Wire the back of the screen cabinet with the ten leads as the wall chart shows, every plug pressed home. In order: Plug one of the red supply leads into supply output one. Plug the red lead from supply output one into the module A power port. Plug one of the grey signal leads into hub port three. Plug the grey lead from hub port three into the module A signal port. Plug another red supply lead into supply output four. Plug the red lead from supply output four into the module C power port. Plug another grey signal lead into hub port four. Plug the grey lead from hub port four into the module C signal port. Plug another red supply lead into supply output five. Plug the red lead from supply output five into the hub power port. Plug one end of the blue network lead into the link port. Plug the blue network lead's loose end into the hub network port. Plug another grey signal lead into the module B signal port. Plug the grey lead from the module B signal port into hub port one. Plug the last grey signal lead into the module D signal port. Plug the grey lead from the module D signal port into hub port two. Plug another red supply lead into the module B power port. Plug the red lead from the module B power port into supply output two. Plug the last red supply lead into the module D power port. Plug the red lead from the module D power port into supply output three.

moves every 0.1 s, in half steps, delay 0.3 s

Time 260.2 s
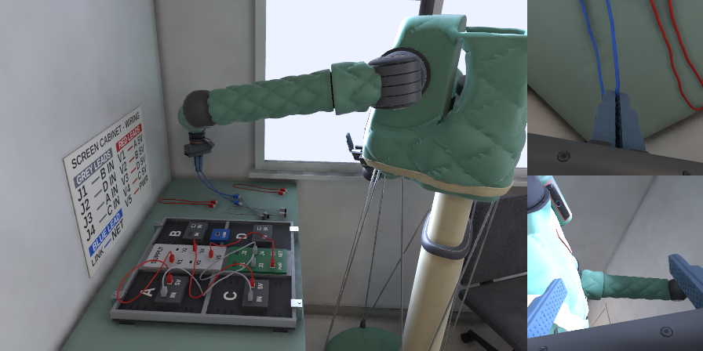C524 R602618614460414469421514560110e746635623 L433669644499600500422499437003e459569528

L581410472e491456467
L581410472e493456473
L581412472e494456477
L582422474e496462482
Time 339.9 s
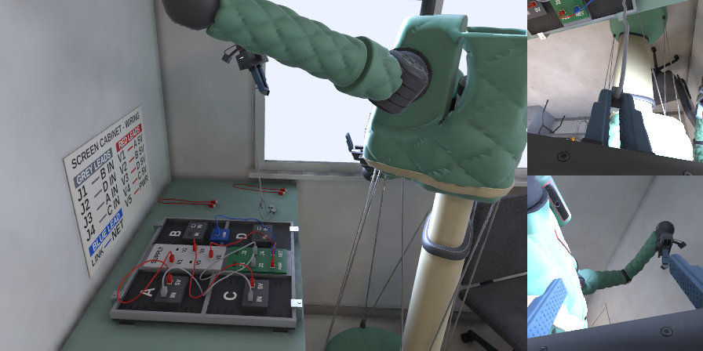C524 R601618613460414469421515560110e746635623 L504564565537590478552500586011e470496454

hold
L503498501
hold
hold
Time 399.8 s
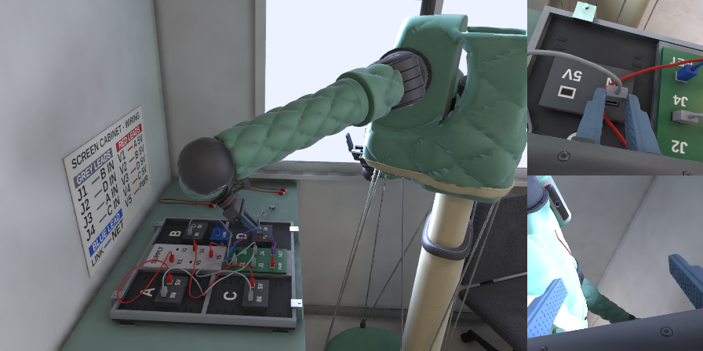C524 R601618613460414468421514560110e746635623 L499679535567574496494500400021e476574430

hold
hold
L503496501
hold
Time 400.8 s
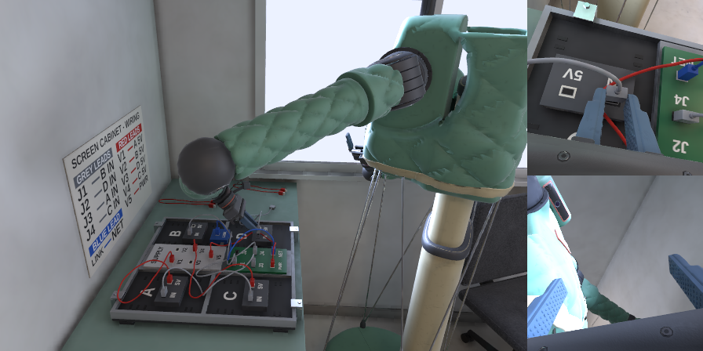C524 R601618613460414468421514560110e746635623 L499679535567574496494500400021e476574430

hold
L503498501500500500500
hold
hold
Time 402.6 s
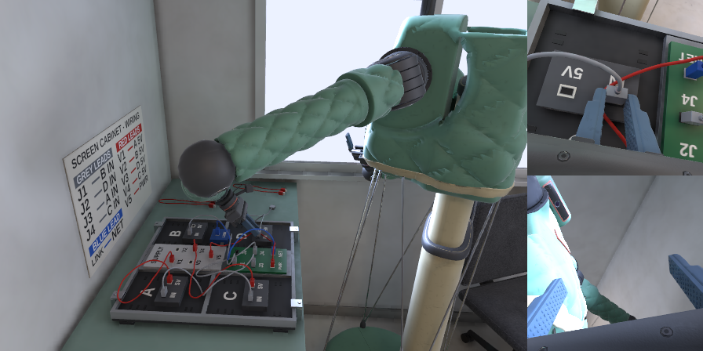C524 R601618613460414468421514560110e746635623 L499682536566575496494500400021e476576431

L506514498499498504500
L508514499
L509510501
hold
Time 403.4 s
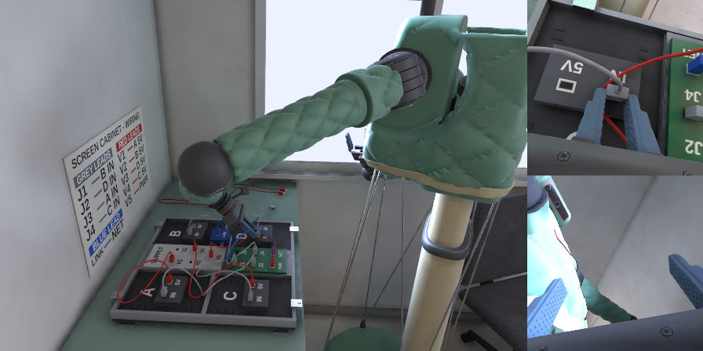C524 R601618613460414468422514560110e746636623 L498684536568573496494500400021e475577433

hold
hold
L507496502499500498510
hold
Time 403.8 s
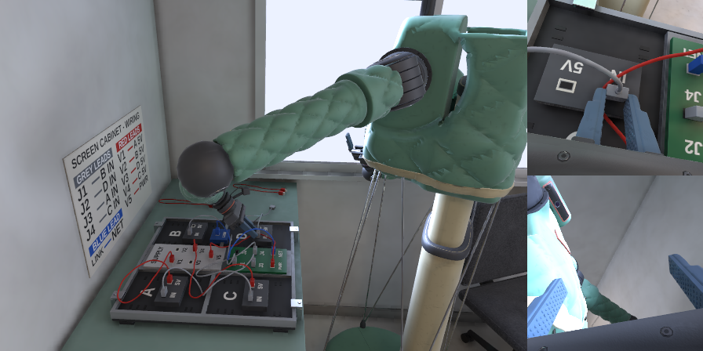C524 R601618613460414468421514560110e746636623 L498684536568574496494500400021e475577433

hold
hold
hold
hold
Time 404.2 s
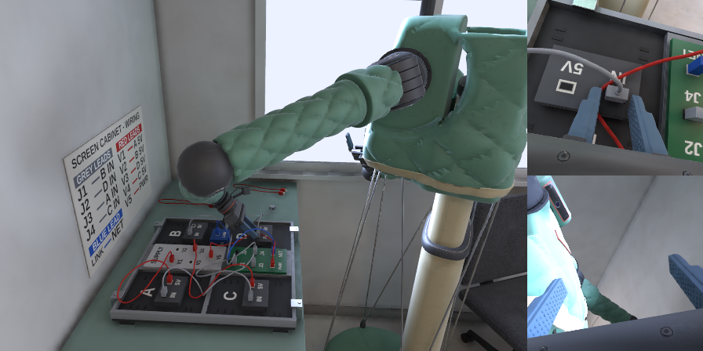C524 R601617613460414468421514560110e746635623 L499684536568573496494499400031e475576433

hold
hold
L502498499
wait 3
L487482500
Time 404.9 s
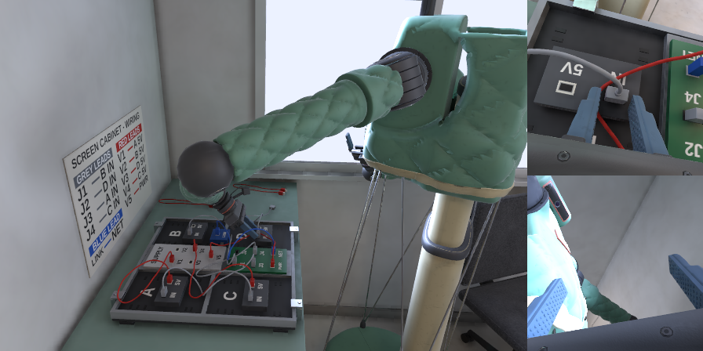C524 R601618613460414468421514560110e746636623 L499684536568573496494499400031e475577433

L471464502
L459448504
L455440503
L455434503e495472498
L458430506500498500500e495470498
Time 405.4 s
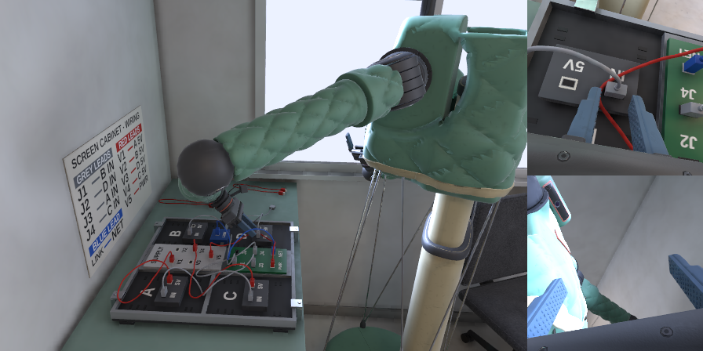C524 R601618613460414468421514560110e746636623 L496681536568573496494500400031e475575432

L464424512495490504500e496468495
L474428517487478506500e498472494
L491446529475460509500e497476497
L508468535468444511500e496482501
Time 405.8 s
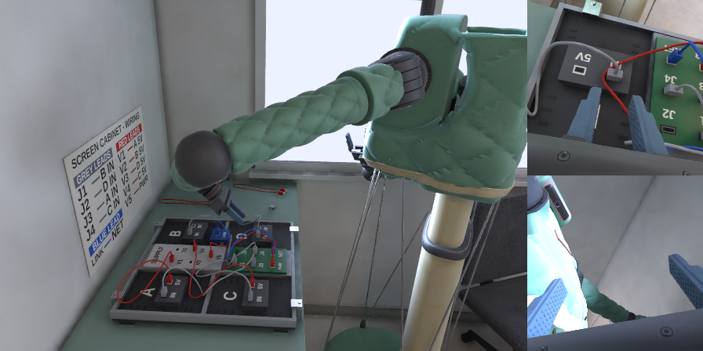C524 R601617613460414468421514560110e746635623 L486668536568573496495500400031e475569430

L518480540465438510500e495486504
L519482542465434510500e496486501
L518482540468432507500e496486506
L519482542467430503500e496492506
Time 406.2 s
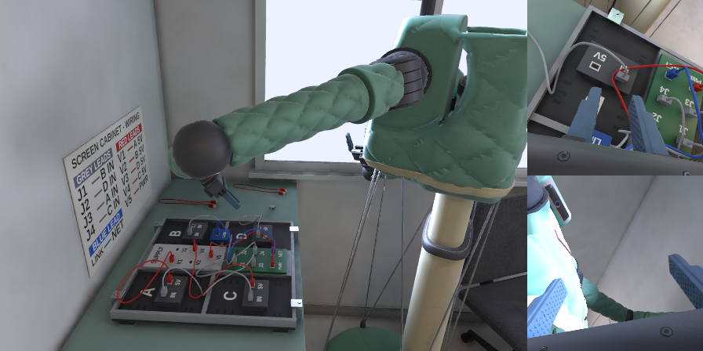C524 R601618613460414468421514560110e746635623 L483658541564577502521485403031e474564429

L518482540470432500500e496494506
L521484541472430497500e494492508
L519486542473428497500
L520488544473430495540
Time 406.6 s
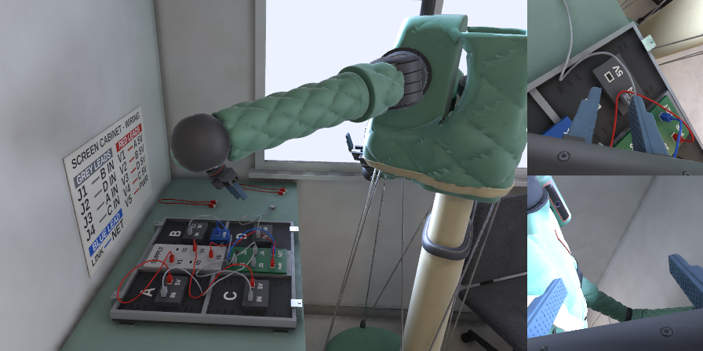C524 R601618613460414468421514560110e746635623 L486655550557582512563466430031e474561429

L521492543473430490500
L521492543476430487500e491498516
L521494541478430484500e491496516
L520496544476430481500e489500517
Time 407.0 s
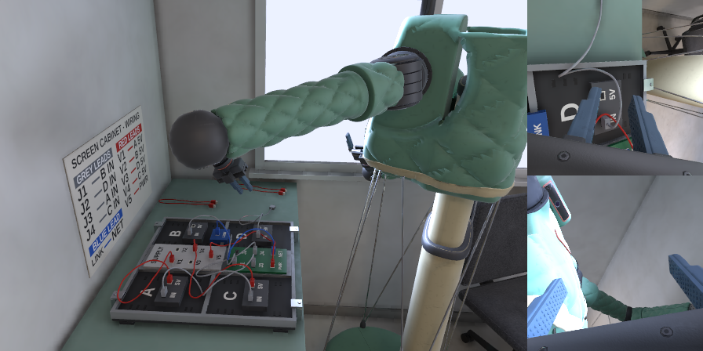C524 R601618613460414468421514560110e746635623 L490653558550584522586455476034e473560430

L521502541478432478500e488504521
L521506541477430476500e488506521
L520506540477432476500e488504521
L520508540478432474500e488506525
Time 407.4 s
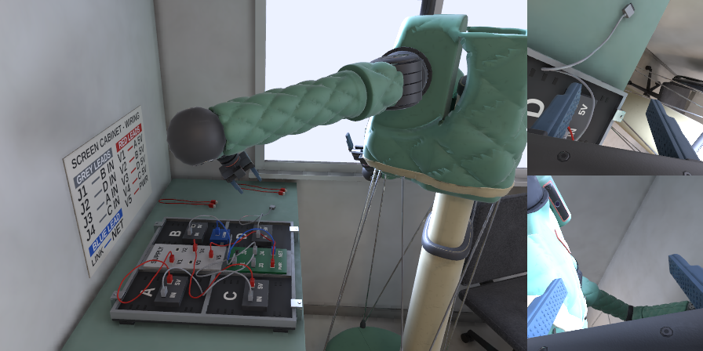C524 R601617613460414468421514560110e746635623 L493652567546583531580446527071e471559433

L520510540479434471500e488508525
L520512540481434469500e490514525
L519514536480436467500e490512525
L518518534477436466500
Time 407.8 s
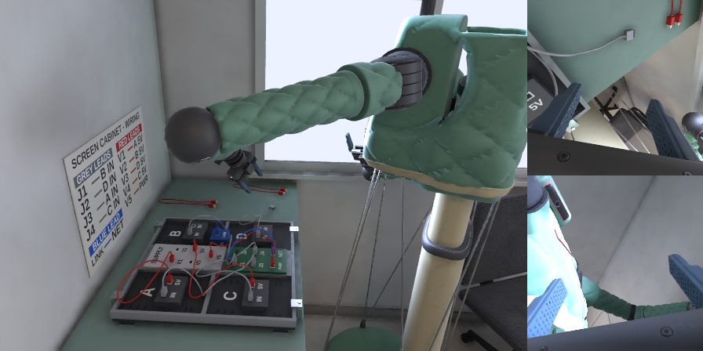C524 R601618613460414468421514560110e746635623 L497654575543581540546442567071e469560438

L518516534479438465500
L519516536481438464500
L519516536482438462500e490514531
L518516534482438460500
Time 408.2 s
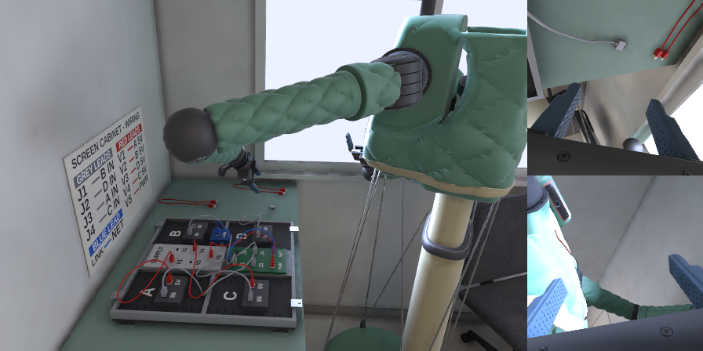C524 R601618613460414469421514560110e746635623 L500657582542578547503447585071e467562443

L518518532481440458500
L518518534481444458500
L517518530484448459500e492518532
L516522526487454462500
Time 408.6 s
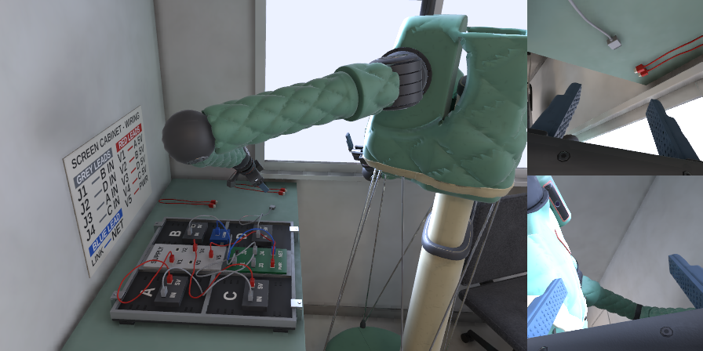C524 R601618613460414469421514560110e746635623 L503661590540573555448469579071e465565449

L510532516492470477500
L505540507
L505526502
L504510501
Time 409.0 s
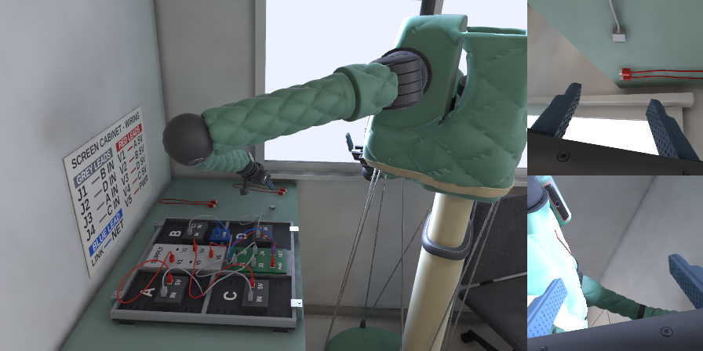C524 R601618613460414469421514560110e746635623 L506666596539569561417497556071e463569454

hold
hold
L507512508502496499460
L515532518504492499500
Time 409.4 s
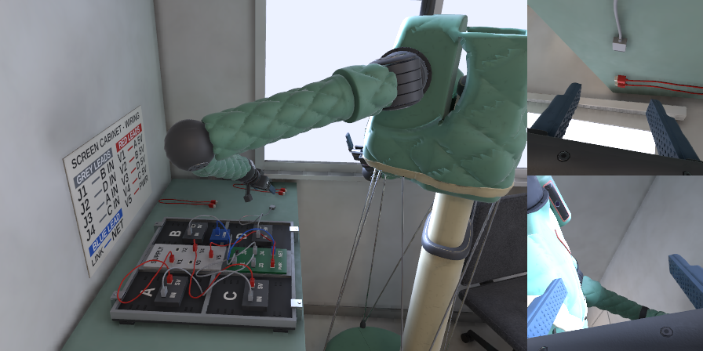C524 R601618613460414469421514560110e746635623 L507672597538568562414501551071e463572456

L524554528504488499500e496538544
L529566534504486499500
L530566536506486500500
L525558529506488500500
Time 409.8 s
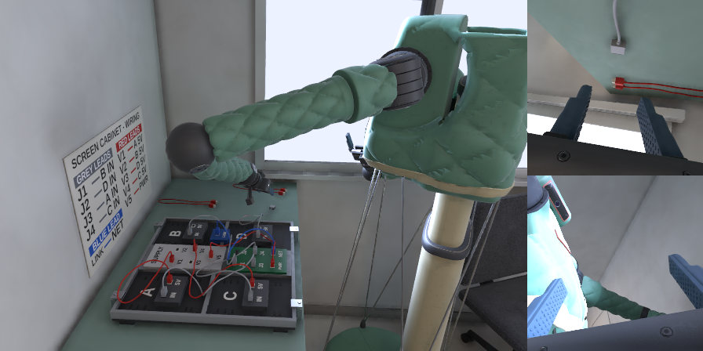C524 R601618613460414469422514560110e746635623 L508675599537567564413501549050e463574458

L517546517e533584493
L510536509502496499500e530566494
L506532506e525552493
L504528505e522542497
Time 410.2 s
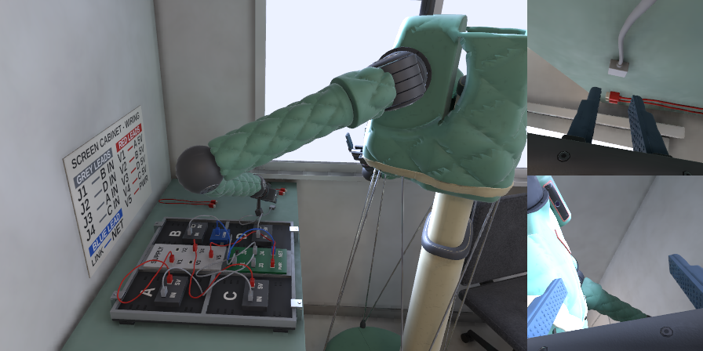C524 R601618614460414469421514560110e746635623 L513689607531564570409500541031e467590462

L504516505e515528499
Le504510501
hold
hold
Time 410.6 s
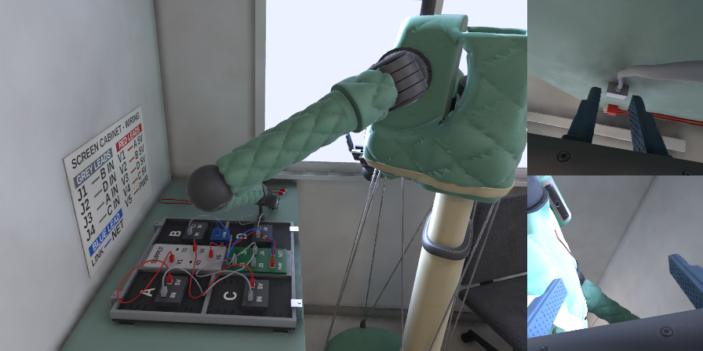C524 R601618613460414469421514560110e746635623 L514696608531564570408500540031e472602461

hold
hold
L504498499
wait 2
L502496499
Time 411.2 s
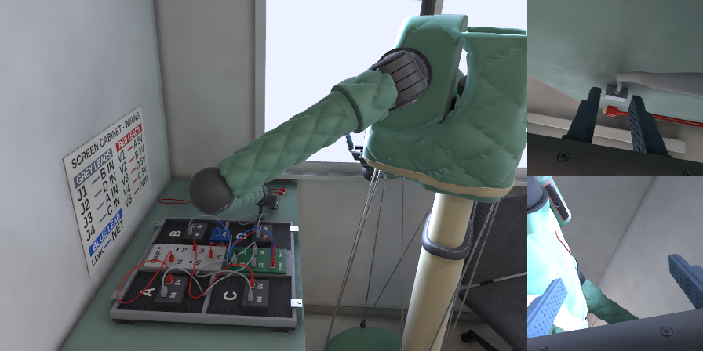C524 R601618613460414469421514560110e746635623 L514696608531564570408500540031e473603460

hold
L502498499500498500469
hold
hold
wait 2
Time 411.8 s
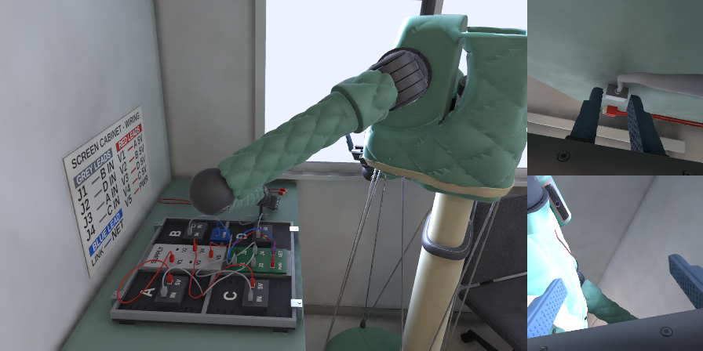C524 R601618614460414469421514560110e746635623 L514696608530564571408500539021e474604460

hold
L504476499
L502450495e507498477
L499424485
L498414475499502503500
L493412467500512513500
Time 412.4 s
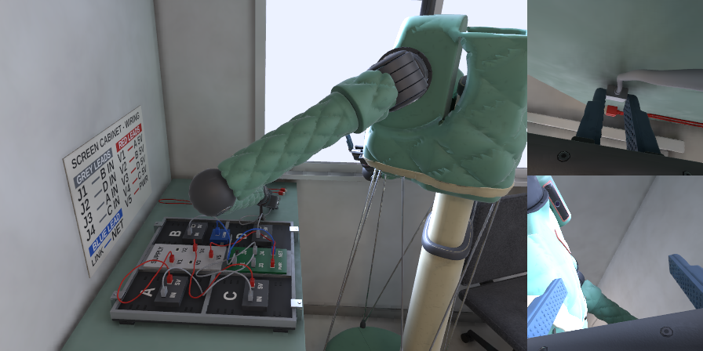C524 R601618613460414469421514560110e746635623 L514696608530564571408500539021e474604459

L492426458502524525500
L487448456506538536500e476422481
L486464454508548546500e476422487
L484474455508554548500
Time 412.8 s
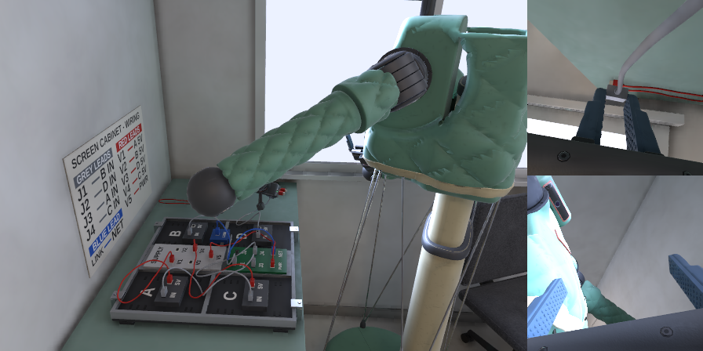C524 R601618613460414468421514560110e746635623 L513679603530566569409497542021e474598450

L484476453508554548500
L484476453508556546500
L485474452508558546500e490440484
L485476452506558542500e493444486
